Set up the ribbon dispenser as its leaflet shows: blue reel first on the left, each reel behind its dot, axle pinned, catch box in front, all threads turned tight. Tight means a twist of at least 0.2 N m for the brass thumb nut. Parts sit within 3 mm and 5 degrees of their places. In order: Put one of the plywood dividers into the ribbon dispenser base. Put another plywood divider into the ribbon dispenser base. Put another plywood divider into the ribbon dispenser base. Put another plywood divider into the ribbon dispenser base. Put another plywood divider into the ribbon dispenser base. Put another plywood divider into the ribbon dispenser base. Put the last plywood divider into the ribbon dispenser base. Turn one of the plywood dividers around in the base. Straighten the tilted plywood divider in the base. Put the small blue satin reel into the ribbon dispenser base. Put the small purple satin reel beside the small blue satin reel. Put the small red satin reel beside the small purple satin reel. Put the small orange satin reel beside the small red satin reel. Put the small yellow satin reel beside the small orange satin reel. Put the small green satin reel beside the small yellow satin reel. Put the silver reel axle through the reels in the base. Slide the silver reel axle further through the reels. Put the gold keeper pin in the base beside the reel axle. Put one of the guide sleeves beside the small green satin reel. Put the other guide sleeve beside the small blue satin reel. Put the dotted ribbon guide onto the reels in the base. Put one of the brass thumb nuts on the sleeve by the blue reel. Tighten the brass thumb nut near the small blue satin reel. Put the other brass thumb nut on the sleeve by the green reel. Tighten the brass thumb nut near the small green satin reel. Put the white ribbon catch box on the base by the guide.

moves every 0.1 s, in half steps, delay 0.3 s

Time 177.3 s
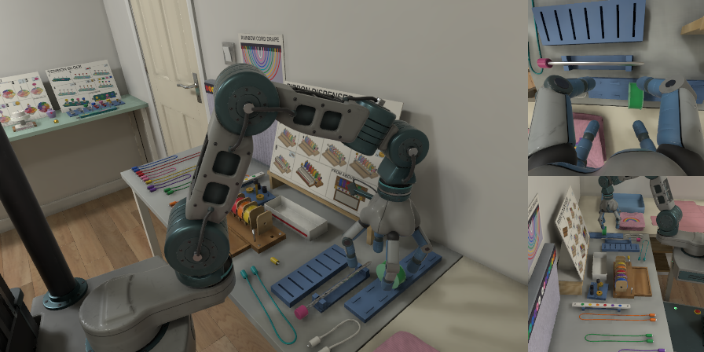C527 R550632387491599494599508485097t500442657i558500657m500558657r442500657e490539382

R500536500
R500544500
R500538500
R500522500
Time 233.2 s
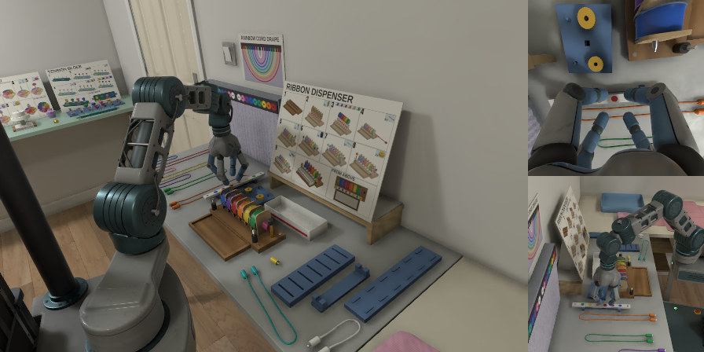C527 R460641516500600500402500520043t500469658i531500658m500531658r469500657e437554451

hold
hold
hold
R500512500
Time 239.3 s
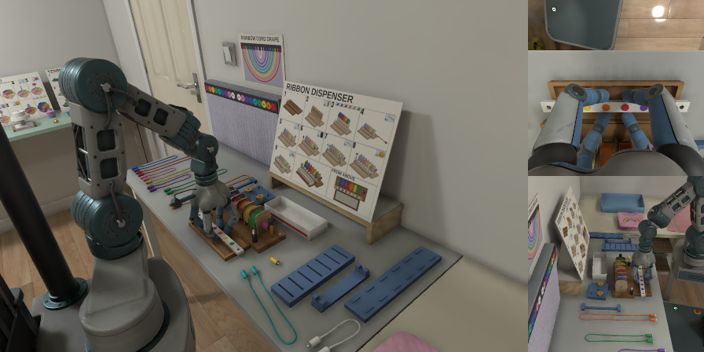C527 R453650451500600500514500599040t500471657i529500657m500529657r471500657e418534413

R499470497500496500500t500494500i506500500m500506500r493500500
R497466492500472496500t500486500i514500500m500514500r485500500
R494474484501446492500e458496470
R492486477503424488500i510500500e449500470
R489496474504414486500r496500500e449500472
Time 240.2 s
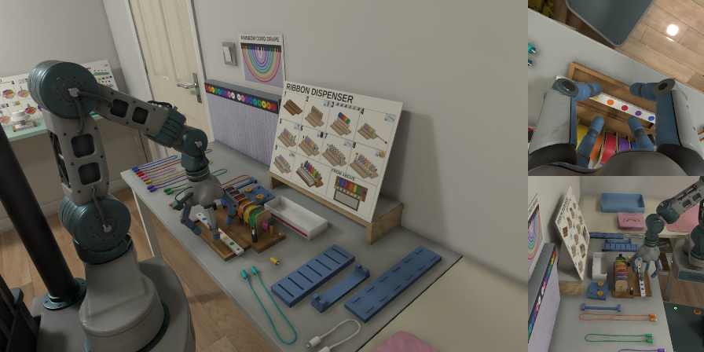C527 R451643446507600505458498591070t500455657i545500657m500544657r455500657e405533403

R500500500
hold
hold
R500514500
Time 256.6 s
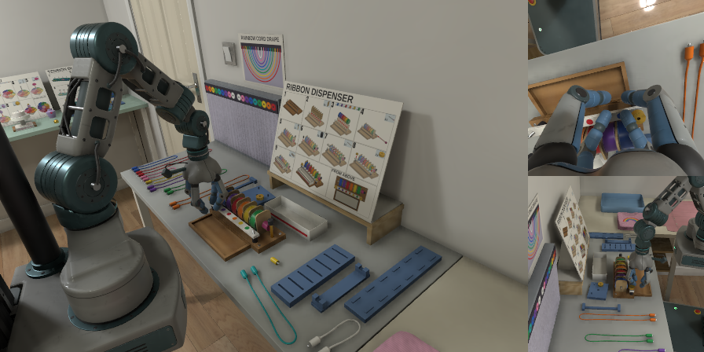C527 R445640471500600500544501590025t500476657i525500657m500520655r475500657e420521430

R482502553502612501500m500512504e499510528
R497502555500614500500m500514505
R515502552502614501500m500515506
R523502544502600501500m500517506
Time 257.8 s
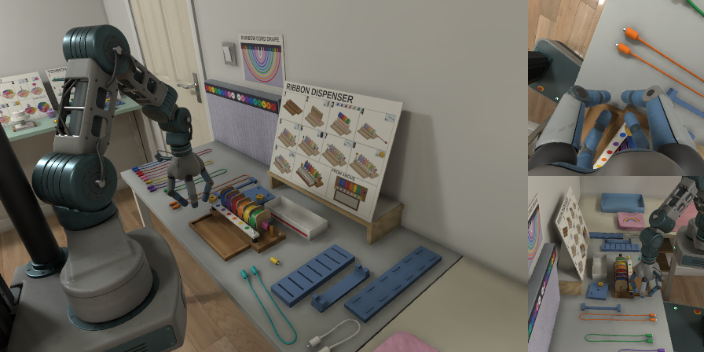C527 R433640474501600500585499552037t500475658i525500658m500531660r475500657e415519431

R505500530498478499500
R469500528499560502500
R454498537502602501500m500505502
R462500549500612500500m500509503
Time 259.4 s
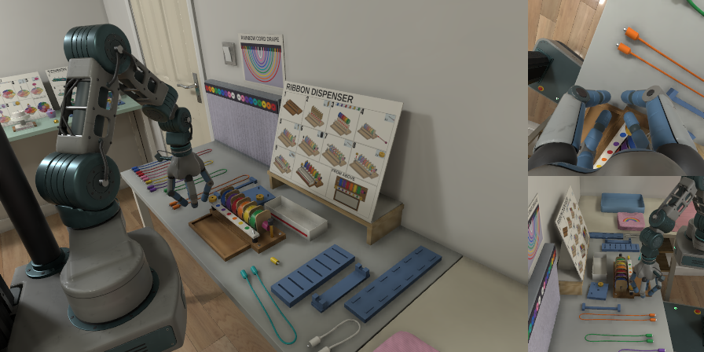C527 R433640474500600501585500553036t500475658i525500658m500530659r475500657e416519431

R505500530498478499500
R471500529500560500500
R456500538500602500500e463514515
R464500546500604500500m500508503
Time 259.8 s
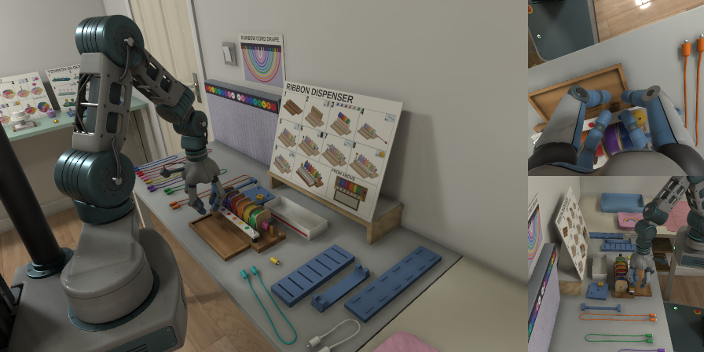C527 R445640471500600500545500589027t500475658i525500658m500520656r475500657e424518431

R482502534500568500500m500510503
R498502514502528501500m500511504
Rm500512504
R503502503m500514505
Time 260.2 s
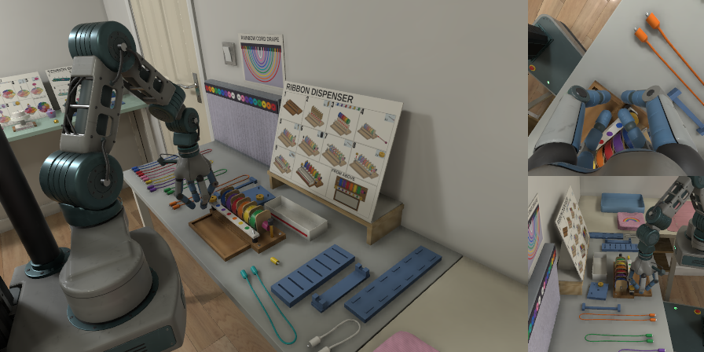C527 R437640477500600499589500546025t500475658i525500658m500518655r475500657e418521434

Rm500515505
R505502515500526500500m500516505
R505502535500570500500m500516505
R514502549500602500500m500517505
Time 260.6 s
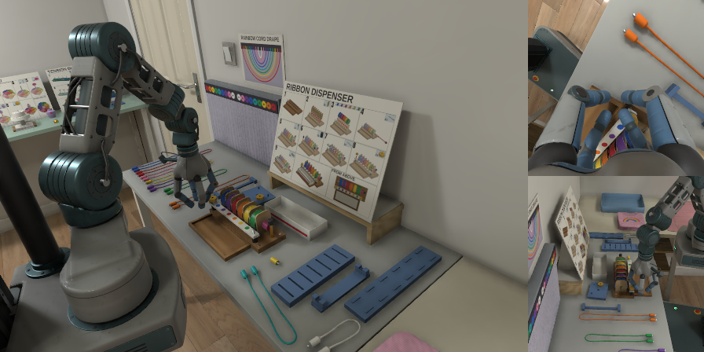C527 R437640477500600500590500544026t500475658i525500658m500520655r475500657e418521433

R527502550502612501500m500519506
R520502541m500520506
R497502529500482500500m500521506
R468502489500416500500m500519505
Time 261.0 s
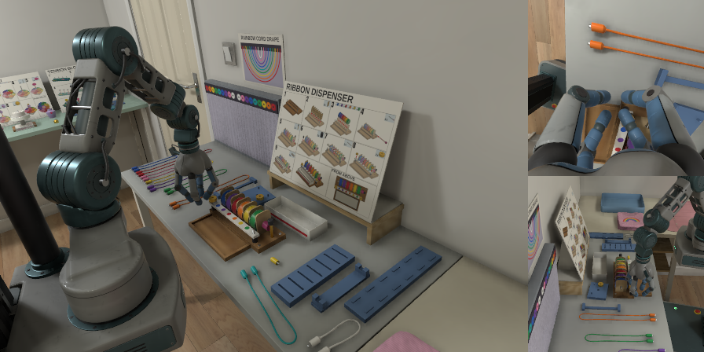C527 R438640486500600500599500485026t500475658i525500658m500519655r475500657e419524438

R446502432500392500500m500501501e464470457
R475500392501388498500m500490498
R545498391501388498500m500486497
R584500433498388499500m500489497
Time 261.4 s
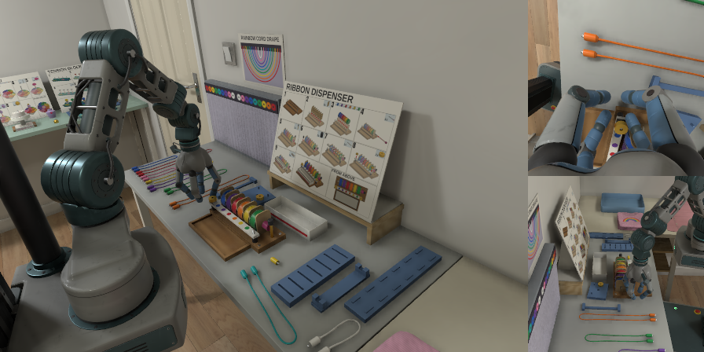C527 R433640483500600500597500524046t500475658i525500658m500539661r475500657e416522436

R574502488497388501500
R529500523497436501500
R486500529498524499500
R460498533500586500500m500503501
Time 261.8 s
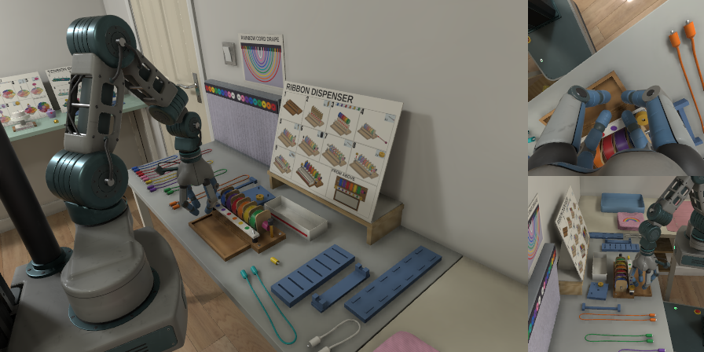C527 R444640469500600501549499587032t500475658i525500658m500526658r475500657e423518430

R456498543502608501500m500507502
R474502552502614501500m500509503
R492502555500616500500m500510503e487524525
R508502553500614500500m500512504e496526526
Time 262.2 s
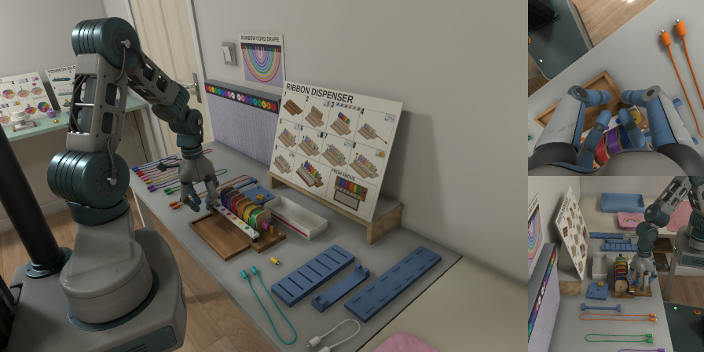C527 R439640475500600500579500561025t500475658i525500658m500519655r475500657e420519433

R523502549502614501500m500514505e507526525
R518502540502566501500m500515505e508518518
R494502530500480500500m500517506e500510515
R464502492501416498500m500515505
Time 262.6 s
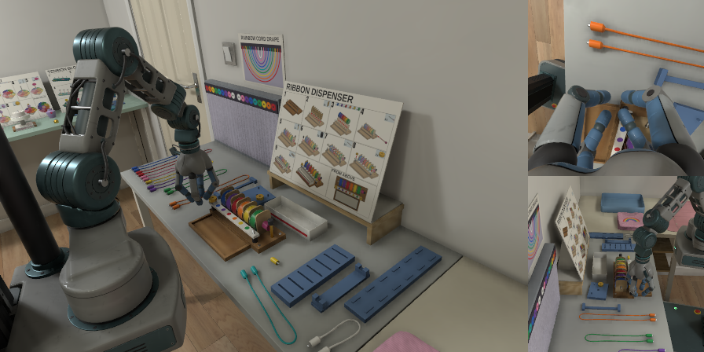C527 R438640486500600500599500485024t500475658i525500658m500518654r475500657e418524438

R446500432503392499500m500502501
R475498392502388501500m500494498
R545498391500388500500m500492498
R586500434498390499500m500494498
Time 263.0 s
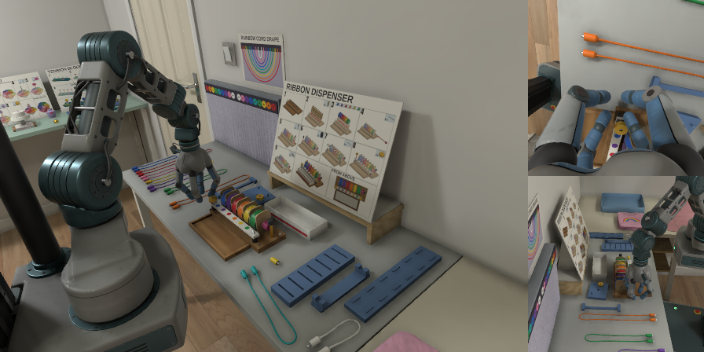C527 R433640483500600500597500524040t500475658i525500658m500534660r475500657e416522436

R574500488498390499500
R529500523498436499500m500498499
R484500528498522499500
R458500533500586500500
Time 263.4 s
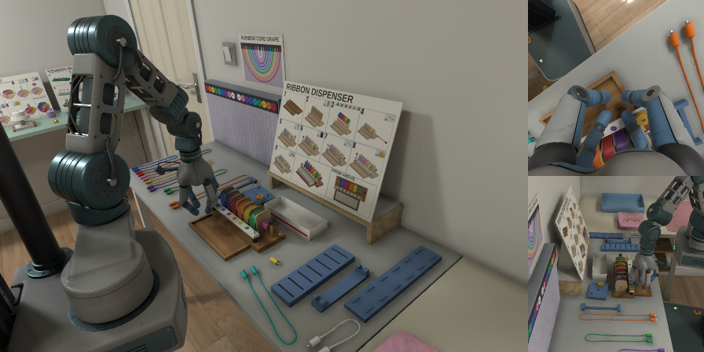C527 R444640469500600501549499587033t500475658i525500658m500526658r475500657e423518429

R456500543500610500500m500506503e466516519
R474502552502614501500m500508503e476522522
R490502554502614501500m500509504
R509502551502614501500m500511505
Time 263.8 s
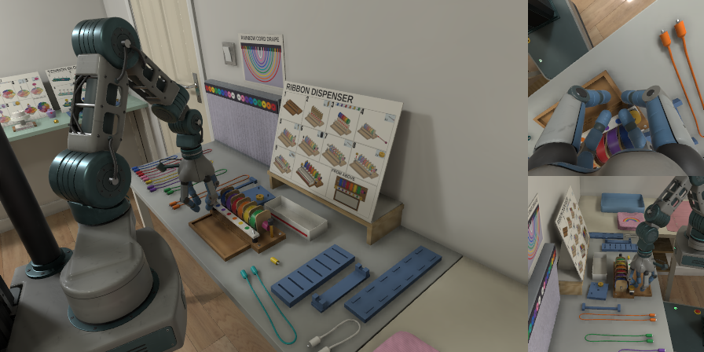C527 R439640475500600500580500561025t500475658i525500658m500519655r475500657e419520433

R523502549502614501500m500513505
R518502540502566501500m500514505
R494502530500480500500m500516505
R465502490500416500500m500514504
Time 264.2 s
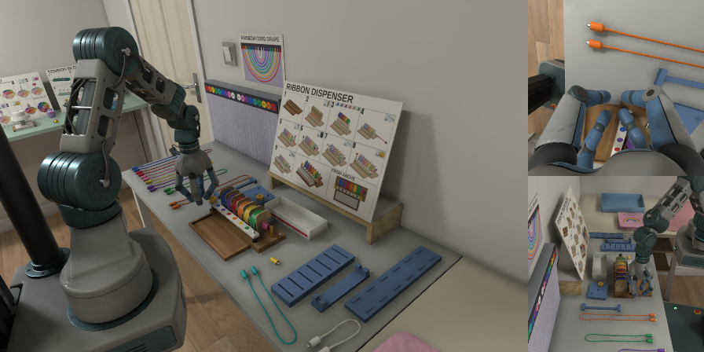C527 R438640486500600500599500485024t500475658i525500658m500518655r475500657e419524438

R444500431500392500500m500501500
R477498393500388500500m500494498e479460437
R547498392500388500500m500492498
R585500431500390500500
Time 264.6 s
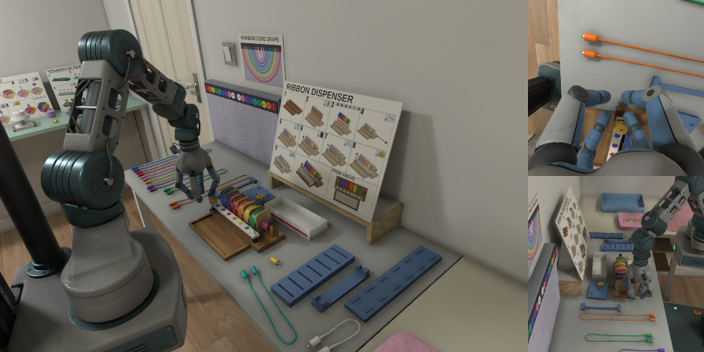C527 R433640483500600500597500524039t500475658i525500658m500533660r475500657e416522436

R574500488498390499500m500497499
R529500523498436499500
R483500530498522499500
R461500531500586500500
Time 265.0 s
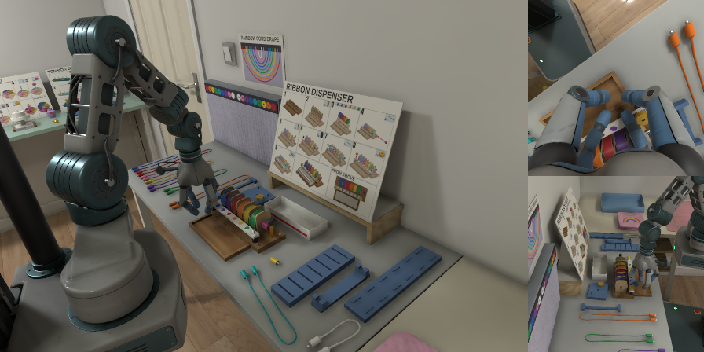C527 R444640469500600501549499587032t500475658i525500658m500526658r475500657e423518429

R458500543500610500500m500506502
R472502541502590501500m500508503
R490502524502546501500m500510504
Rm500511504
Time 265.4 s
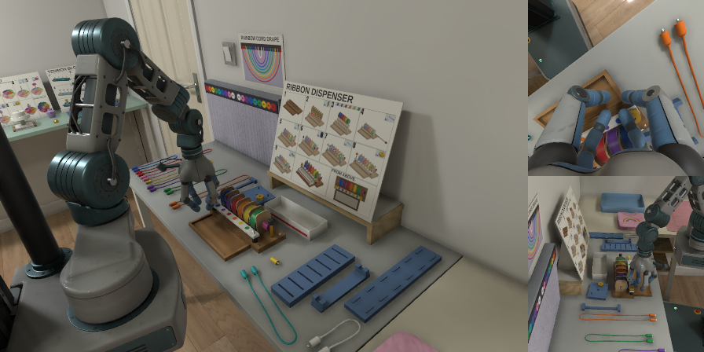C527 R439640475500600499580500560025t500475658i525500658m500519655r475500657e420520433

Rm500512505
R504502502500502500500m500512505
Rm500513505
R504502506500510500500m500514505
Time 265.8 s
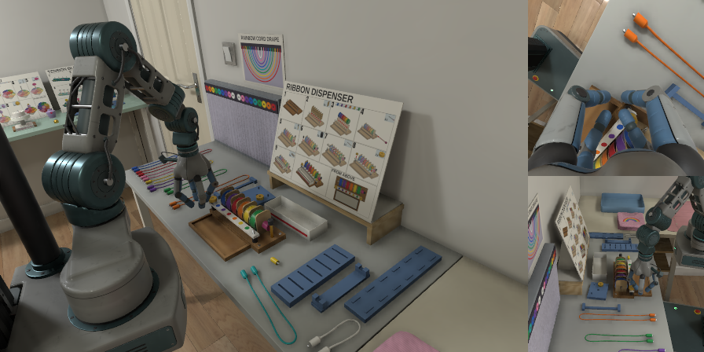C527 R437640478500600500590500544026t500475658i525500658m500520655r475500657e418520434

R505502524502546501500m500515505
R508502542502588501500m500516505
R520502552500610500500m500517505
R527502546500600500500m500518505e510526528
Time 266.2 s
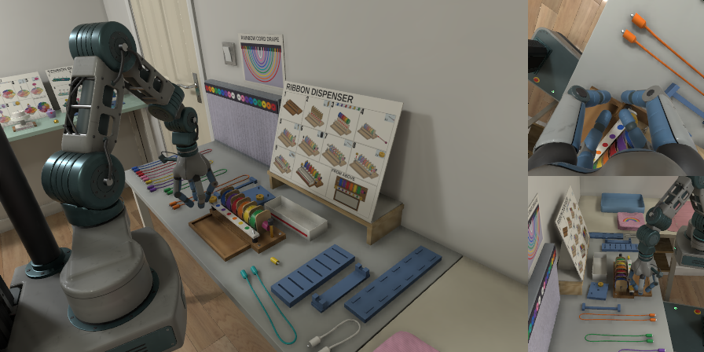C527 R436640479500600500595500532027t500475658i525500658m500520656r475500657e418521434

R510502534500526500500m500519506e501516518
R481502514500444500500m500519505e489504506
R456502460502400501500m500510503
R452500407502388501500m500493498
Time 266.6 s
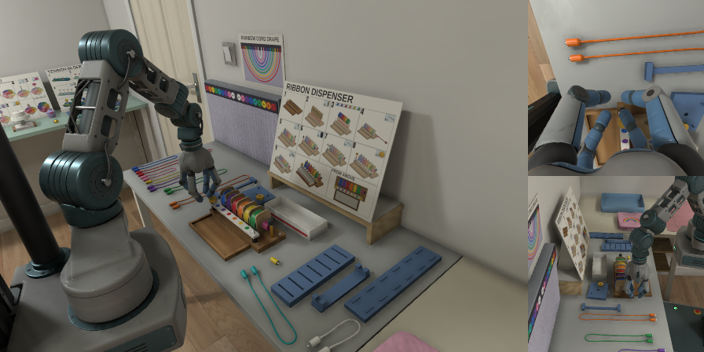C527 R439640488500600499598500479035t500475658i525500658m500528659r475500657e419525440

R510498387501388498500m500488497
R571500406498388499500m500488496
R583502461497388501500
R554500510498404499500
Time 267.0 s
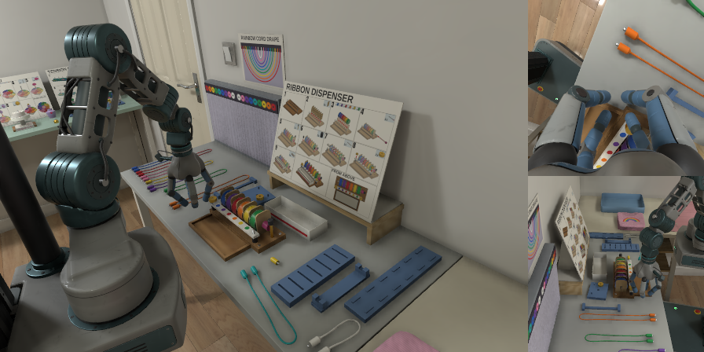C527 R433640474501600501585499553038t500475658i525500658m500532660r475500657e416519431

R507500531498478499500
R471500529498560499500
R457500536500604500500m500504502
R464500546502614501500m500507503e468518515
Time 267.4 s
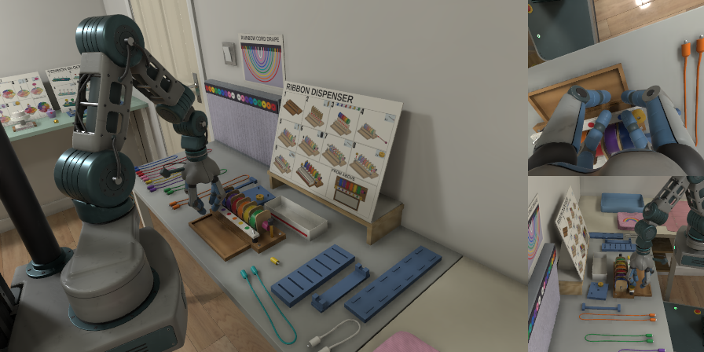C527 R445640471500600500545500590027t500475658i525500658m500521655r475500657e424518431

R482502553502614501500m500508504
R499502554502614501500m500510505
R515502552502614501500m500511505
R524502547502600501500m500513505
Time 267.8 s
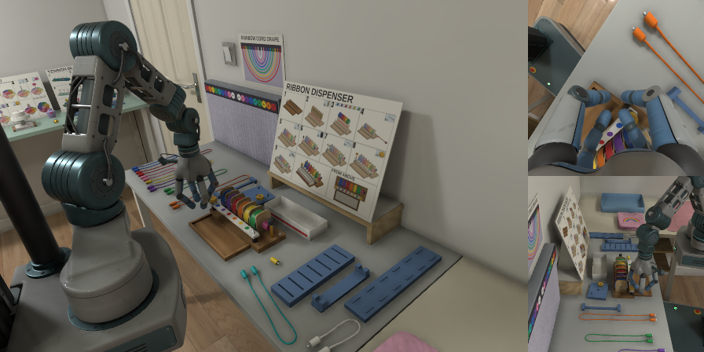C527 R437640479500600500594500534025t500475658i525500658m500519655r475500657e418521434

R505502535500524500500m500515505
R479502515500442500500m500515505
R453500461500400500500m500506502
R453498409503390499500m500496499
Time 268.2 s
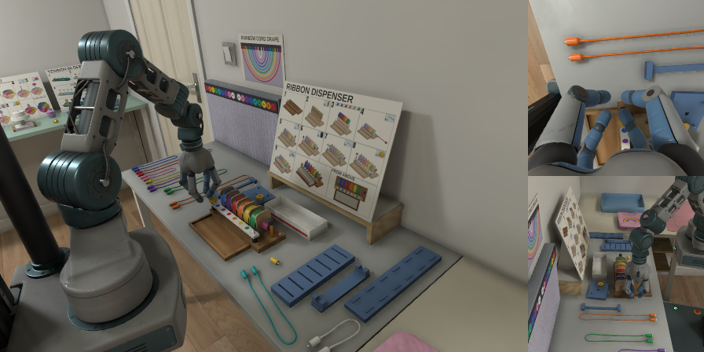C527 R439640488500600500598500479032t500475658i525500658m500525658r475500657e419525440

R509498389502388501500m500493498
R571500406500388500500e535476456
R586502460498388499500m500497498
R553500509498402499500
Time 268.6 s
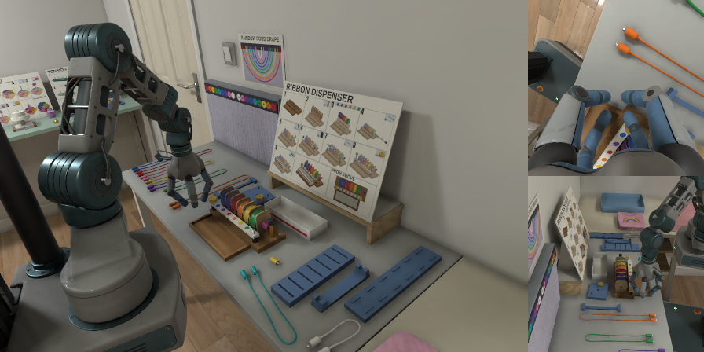C527 R433640474500600501585499552035t500475658i525500658m500529659r475500657e416519431

R505500530498478499500m500499499
R471500527498562499500
R457500536500604500500m500504502
R463500547500612500500m500507503
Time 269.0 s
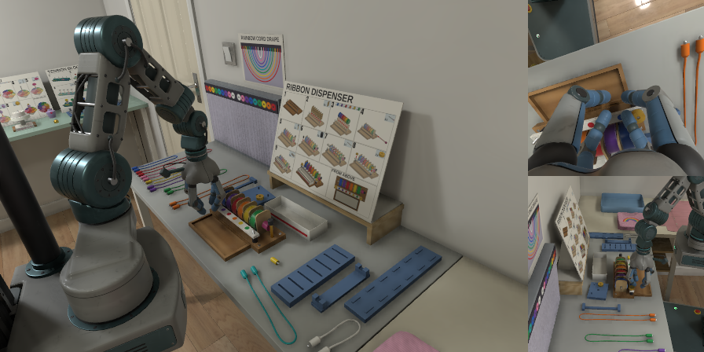C527 R445640471500600500545500590027t500475658i525500658m500521656r475500657e423518431

R484502554500612500500m500508503
R499502554502614501500m500510504
R515502552502614501500m500511504
R523502544502600501500m500513505
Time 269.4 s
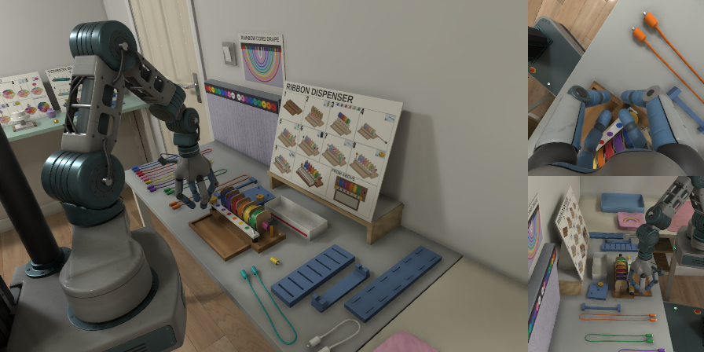C527 R437640479500600499594500534025t500475658i525500658m500519655r475500657e418521435

R505502535502524501500m500514505
R478500517502442501500m500515505e487508505
R453500461500398500500m500506502
R452498407501390498500m500497499
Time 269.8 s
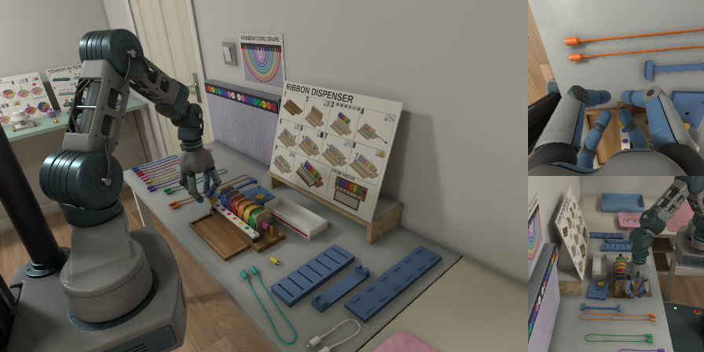C527 R439640488500600500598500478031t500475658i525500658m500525658r475500657e420525440

R512498388501388498500m500494498
R573500407500388500500m500494498
R583502461497388501500
R554500510498404499500
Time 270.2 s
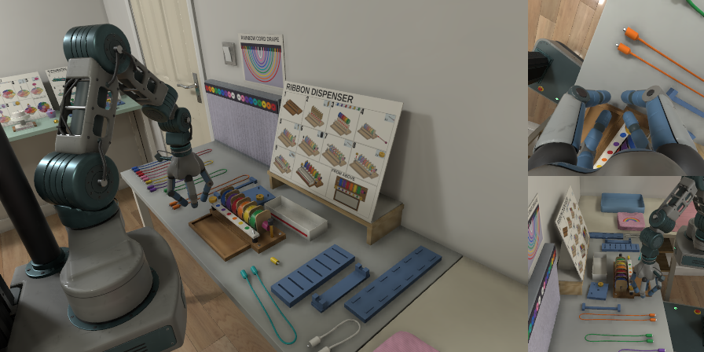C527 R433640474501600501585499552035t500475658i525500658m500529659r475500657e416519431

R505500530498478499500
R470500526498560499500
R457500536500602500500
R463500543502604501500m500506503
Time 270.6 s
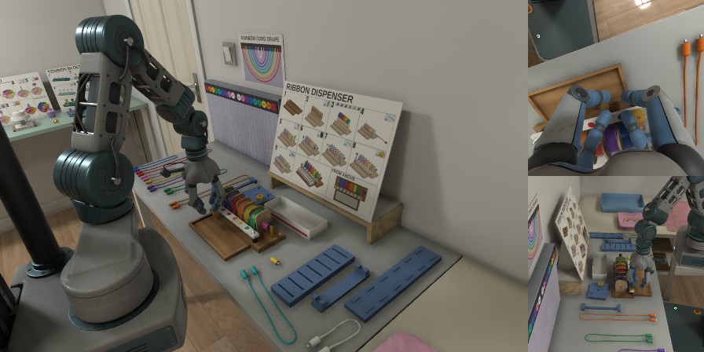C527 R445640471500600500545500589028t500475658i525500658m500521656r475500657e424518431

R482502534502568501500m500508503
R496502514502528501500m500509504
Rm500510504
Rm500511504
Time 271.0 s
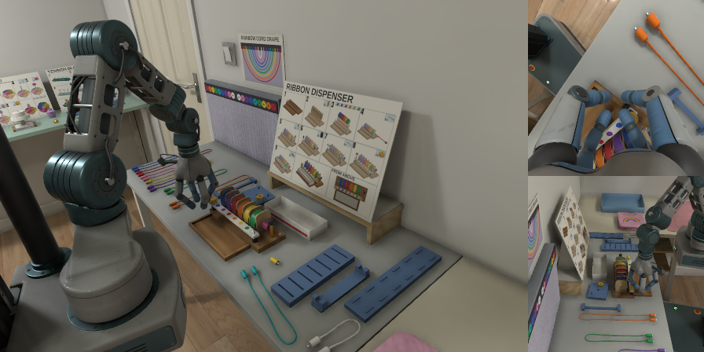C527 R437640477500600500589500546026t500475658i525500658m500519655r475500657e419520434

R503502503500502500500m500512504
Rm500513504
Rm500514504
R505502509500516500500m500514504
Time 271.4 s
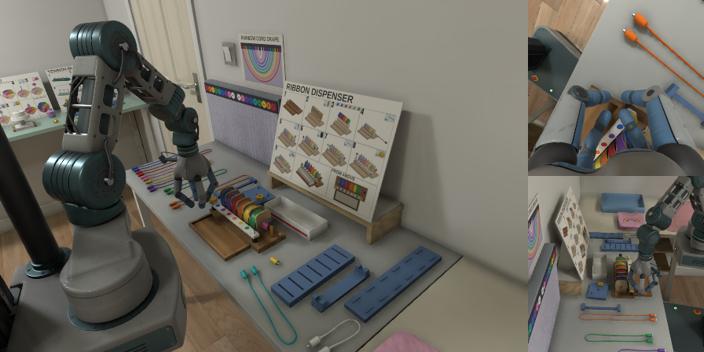C527 R437640478500600500590500544027t500475658i525500658m500520656r475500657e419520434

R506502528500556500500m500515505
R509502545500594500500m500516505e499522523
R522502550502610501500m500517506e505526524
R524502542502588501500m500518506
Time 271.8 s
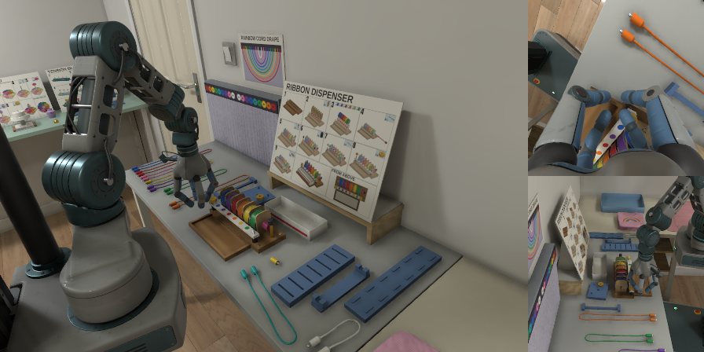C527 R437640480500600500596500529027t500475658i525500658m500520655r475500657e418521435

R504502532500508500500m500519506
R476502505500432500500m500519505
R450500449500396500500m500506501
R461498401501388498500m500492498
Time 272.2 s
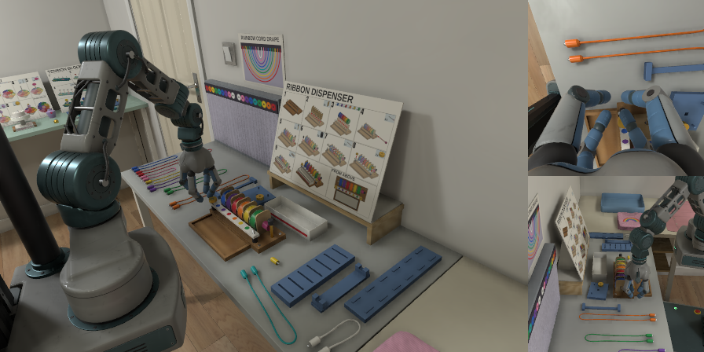C527 R439640489500600500598500481036t500475658i525500658m500530659r475500657e419525440

R524498389501388498500m500488497
R578500415500388500500m500489497
R581502473497388501500e550496495
R545500517497416501500
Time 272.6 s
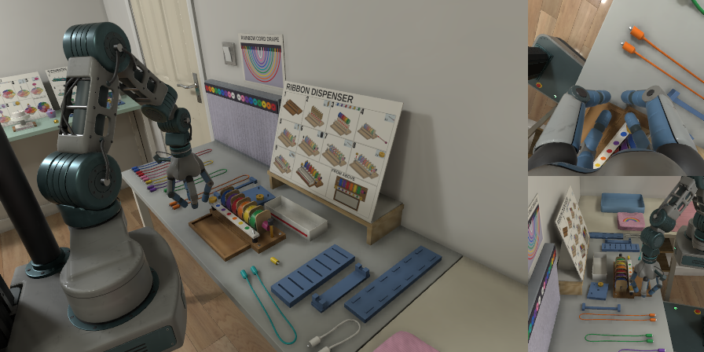C527 R434640473501600501583499556038t500475658i525500658m500531660r475500657e417518431

R494500530498496499500
R466500529500572500500
R458500539500606500500
R469502548500612500500m500506502
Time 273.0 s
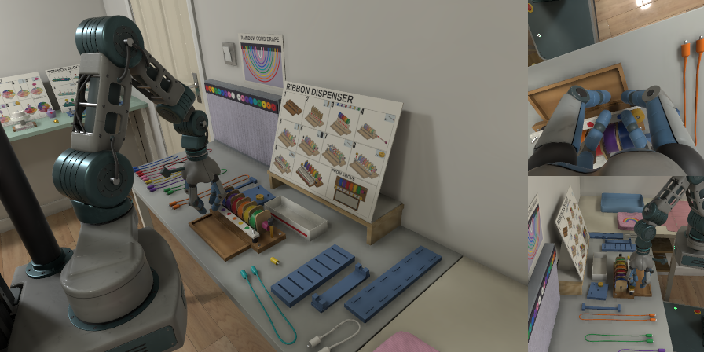C527 R444640471500600500547500588027t500475658i525500658m500521656r475500657e423518431

R487502553500614500500m500508503
R502502553502616501500m500510504
R517502553502614501500m500512504
R523500544502596501500m500513505
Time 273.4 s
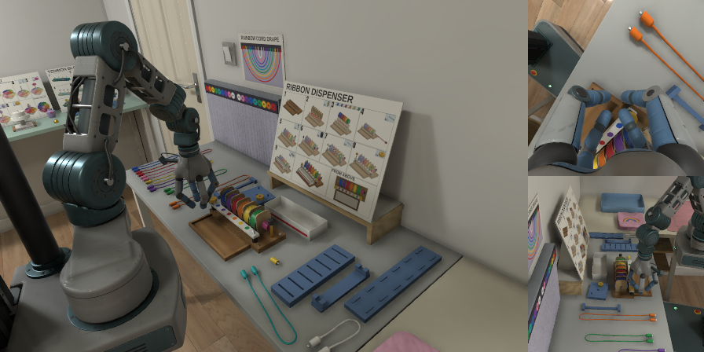C527 R437640479500600499595500530025t500475658i525500658m500518655r475500657e419521435

R514496530502538501500m500515505
R503488514503486499500m500515505
R497476497502472496500e485492485
R502472486502490494500m500499500
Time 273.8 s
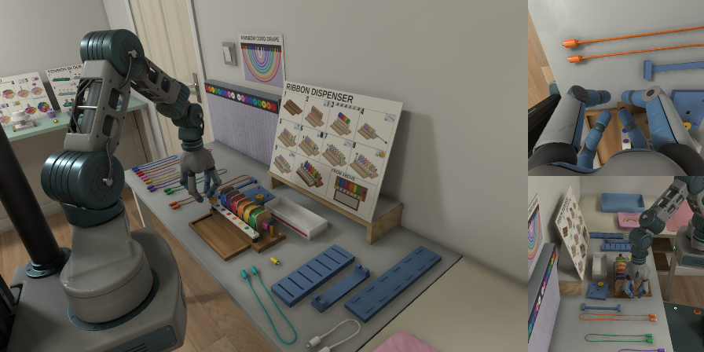C527 R439640488500600500596500472030t500475658i525500658m500524657r475500657e420525439

R519480475504534491500m500494498
R535494469505566489500m500493498
R536506471505566489500m500495498
R526514478504546491500m500497499
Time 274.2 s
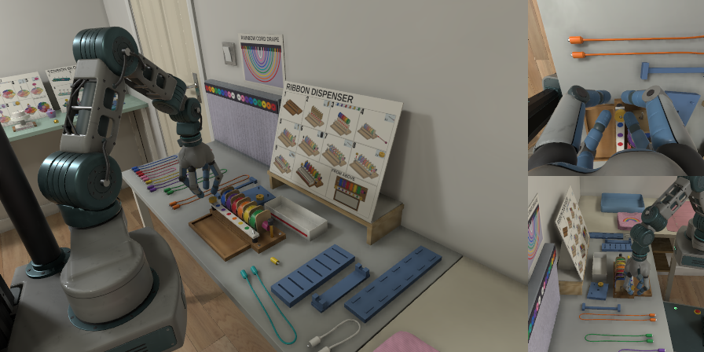C527 R441635486504600502597497475037t500475658i525500658m500530659r475500657e417522435

R514524488502512494500
R506528496501490498500t500506500i494500500m500495500r504500501
R500518500500488500500m500495500
R500506500500494500500t500506500i494500500m500495500r505500500
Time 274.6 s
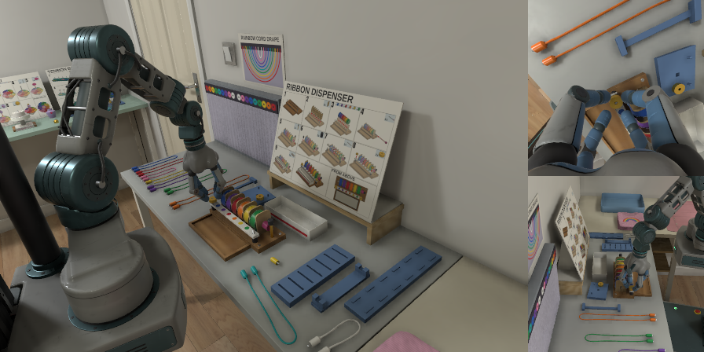C527 R447638481510599502583493445032t500475658i525500658m500526658r475500657e417522434

Rt500500499i494500500m500495500r506500500
Rt500500499i499500499m500494500r501500499
Rt500510495i487500493m500488494r513500494
Rt500521489i472500482m500474484r528500483
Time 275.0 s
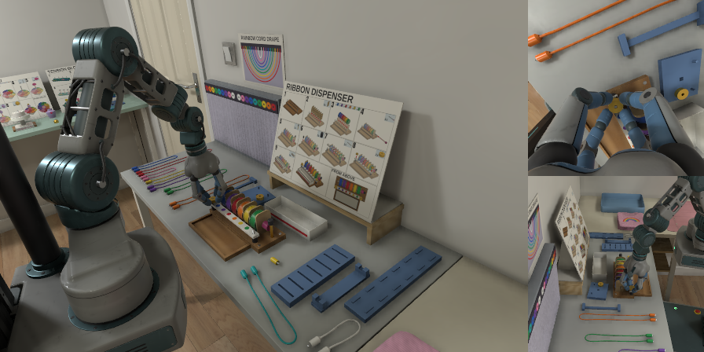C527 R447640481510599503586493450024t500478658i520500659m500521658r479500659e418523435

Rt500530483i460500471m500463472r540500472
Rt500529483i460500471m500462472r540500471
hold
Rm500464473
hold
Rr540499470
hold
R498500499500512500500
R498500499500530500500
R500500500499540502500i462499472r540499470
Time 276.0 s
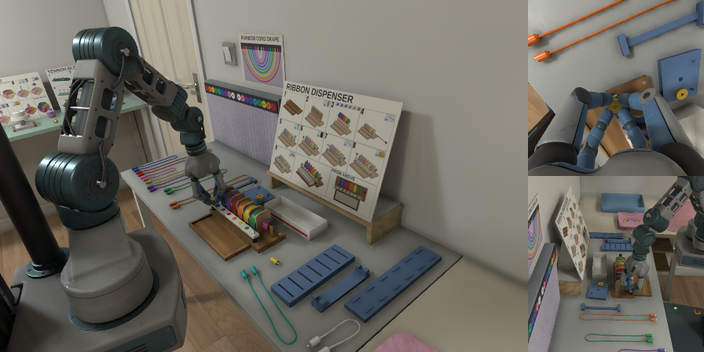C527 R447640481510599503586492450018t500480657i518500657m500518656r480500657e418523435

R500500500499544502500
R500500500502542501500
R500500500502540501500
R500500500500528500500i462499472r540499470
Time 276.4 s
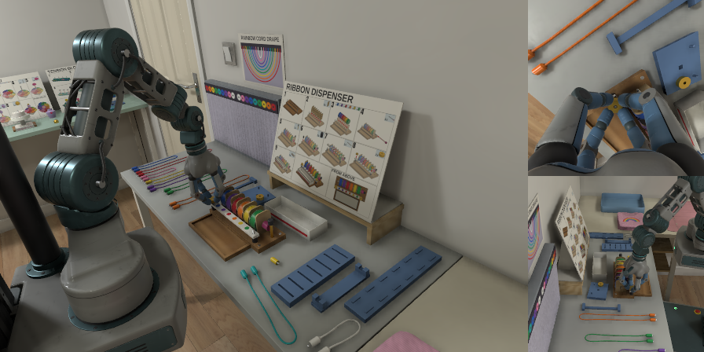C527 R447640481511599500571492430018t500480657i518500657m500518656r480500657e418524436

Ri462499472r540499470
Ri462499472r540499470
Ri462498472r540498470
Ri462498472m499464473r540498470
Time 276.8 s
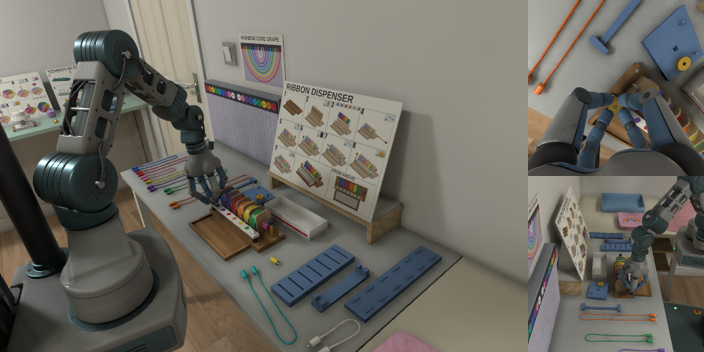C527 R447640481511599498555492417018t500481657i518500657m500518656r480500657e417524437

Rt500519490i474499484m500475484r528499483
Rt500505498i493500497m500494497r507500497
Rt500498500i502500500m500502500r498500500
Rt500497500i503500500m500503500r497500500
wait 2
R500500500500492500500
R500500500500470500500
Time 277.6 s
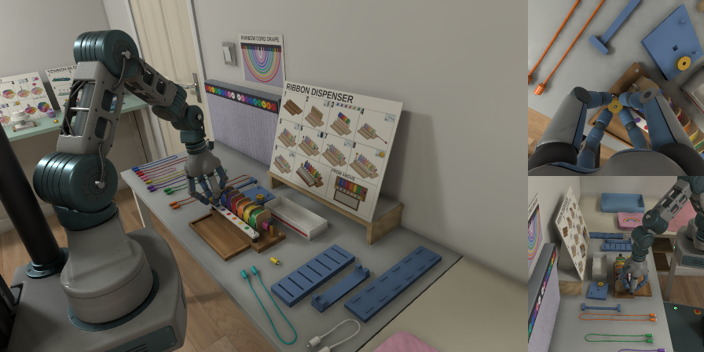C527 R447640481511599498555492417024t500478657i521500657m500521657r477500658e417524437

R501500498500450500500
R501498498500440500500
R501500498500444500500t500504501i496500501m500497501r505500500e499496491
R500500500500468500500t500504500i496500500
